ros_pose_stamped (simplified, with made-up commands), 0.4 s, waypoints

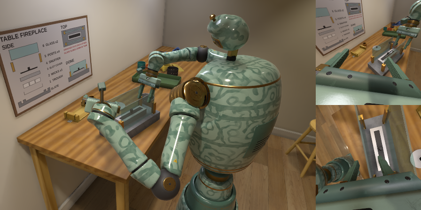R 422 159 185, -10 40 -91, 97 22 0, 55. L 327 451 301, 87 -42 -26, -49 -82 -29, 110. Base. Camera -421 811 761, 65 -58 -50, -64 -77 6
right_pose: {position: {x: 0.4220, y: 0.1593, z: 0.1850}, orientation: {x: -0.610, y: -0.764, z: -0.130, w: 0.167}}
right_gripper: {position: 0.0550}
left_pose: {position: {x: 0.3274, y: 0.4508, z: 0.3013}, orientation: {x: 0.738, y: -0.292, z: 0.607, w: 0.045}}
left_gripper: {position: 0.1100}
base: {forward: 0.0000, left: 0.0000, turn_left: 0.000}

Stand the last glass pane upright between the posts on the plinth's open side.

right_pose: {position: {x: 0.4266, y: 0.1384, z: 0.2589}, orientation: {x: -0.627, y: -0.750, z: -0.134, w: 0.163}}
left_pose: {position: {x: 0.3272, y: 0.4506, z: 0.3015}, orientation: {x: 0.737, y: -0.293, z: 0.607, w: 0.045}}
